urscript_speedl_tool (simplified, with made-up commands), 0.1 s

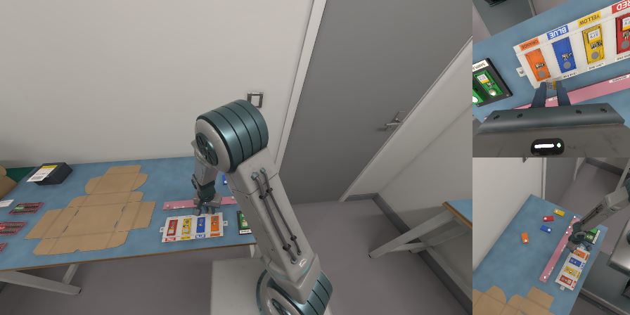R -119 672 364, 0 100 0, -99 0 16, 20. Base. Camera 734, 0 68 73, 100 0 0

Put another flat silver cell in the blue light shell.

speedl(in_tool([0.104, 0.014, 0.007, 0.00, -0.01, 1.91]), a=5)
rq_move(214)
set_base([0.000, 0.000, 0.00])
